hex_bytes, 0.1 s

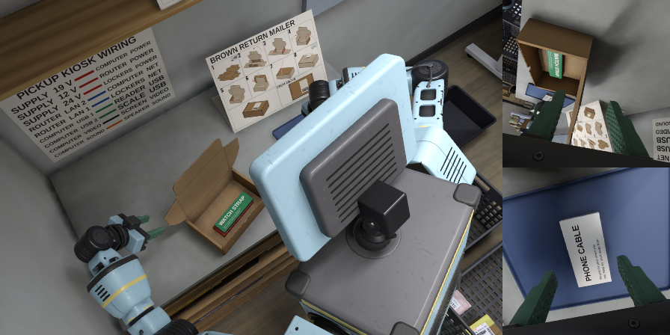R 143 1258 804, -1 100 0, 56 1 -83, 72. L -352 1126 428, 44 74 51, -79 5 62, 50. Base. Camera 2134, -6 88 47, 100 6 0

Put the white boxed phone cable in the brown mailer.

8048058928008008005E08008008008008008008BA800800800
